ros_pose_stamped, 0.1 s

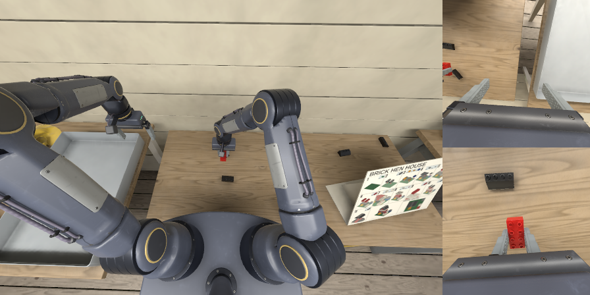R 499 2 80, 0 1 -100, 2 100 1, 30. L 437 345 307, 0 0 -100, 0 100 0, 110. Base. Camera 44 3 835, 55 1 -83, 2 -100 0
right_pose: {position: {x: 0.4988, y: 0.0017, z: 0.0802}, orientation: {x: 0.009, y: 1.000, z: 0.003, w: 0.001}}
right_gripper: {position: 0.0303}
left_pose: {position: {x: 0.4372, y: 0.3447, z: 0.3071}, orientation: {x: 0.000, y: -1.000, z: 0.000, w: 0.001}}
left_gripper: {position: 0.1100}
base: {forward: 0.0000, left: 0.0000, turn_left: 0.000}

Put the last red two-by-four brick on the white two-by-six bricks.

right_pose: {position: {x: 0.4569, y: -0.0496, z: 0.0886}, orientation: {x: 0.001, y: 1.000, z: -0.002, w: 0.001}}
right_gripper: {position: 0.0002}
left_pose: {position: {x: 0.4371, y: 0.3448, z: 0.3072}, orientation: {x: 0.000, y: -1.000, z: 0.000, w: 0.001}}
base: {forward: 0.0002, left: -0.0002, turn_left: 0.000}
